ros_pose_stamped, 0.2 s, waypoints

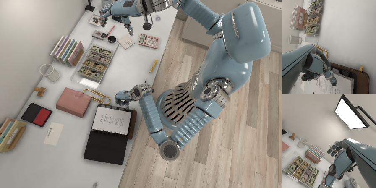R 605 58 1176, 0 0 -100, 100 0 0, 108, tips 16 23 126, 25 155 127, 7 155 127, -11 156 122, -28 156 103. L 483 309 845, -24 57 -78, -82 31 48, 22, tips 16 -56 128, 16 -119 127, 7 -70 81, -10 -63 71, -21 -60 62. Camera 392 504 1700, 2 -33 -94, -94 -32 9
right_pose: {position: {x: 0.6045, y: 0.0581, z: 1.1762}, orientation: {x: -0.707, y: -0.707, z: 0.001, w: 0.000}}
right_gripper: {position: 0.1080}
right_thumb: {thumb_x: 0.0161, thumb_y: 0.0228, thumb_z: 0.1263}
right_index: {index_x: 0.0249, index_y: 0.1553, index_z: 0.1273}
right_middle: {middle_x: 0.0065, middle_y: 0.1551, middle_z: 0.1273}
right_ring: {ring_x: -0.0114, ring_y: 0.1558, ring_z: 0.1225}
right_little: {little_x: -0.0280, little_y: 0.1559, little_z: 0.1030}
left_pose: {position: {x: 0.4828, y: 0.3092, z: 0.8447}, orientation: {x: -0.490, y: 0.808, z: 0.325, w: 0.049}}
left_gripper: {position: 0.0216}
left_thumb: {thumb_x: 0.0165, thumb_y: -0.0564, thumb_z: 0.1278}
left_index: {index_x: 0.0161, index_y: -0.1193, index_z: 0.1272}
left_middle: {middle_x: 0.0066, middle_y: -0.0697, middle_z: 0.0814}
left_ring: {ring_x: -0.0099, ring_y: -0.0630, ring_z: 0.0713}
left_little: {little_x: -0.0211, little_y: -0.0604, little_z: 0.0624}

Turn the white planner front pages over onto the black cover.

right_pose: {position: {x: 0.6045, y: 0.0580, z: 1.1761}, orientation: {x: -0.707, y: -0.707, z: 0.001, w: 0.000}}
left_pose: {position: {x: 0.4824, y: 0.3083, z: 0.8244}, orientation: {x: -0.489, y: 0.806, z: 0.329, w: 0.050}}
left_gripper: {position: 0.0199}
left_thumb: {thumb_x: 0.0157, thumb_y: -0.0580, thumb_z: 0.1277}
left_index: {index_x: 0.0161, index_y: -0.1200, index_z: 0.1273}
left_middle: {middle_x: 0.0068, middle_y: -0.0693, middle_z: 0.0811}
left_ring: {ring_x: -0.0094, ring_y: -0.0632, ring_z: 0.0719}
left_little: {little_x: -0.0200, little_y: -0.0604, little_z: 0.0621}
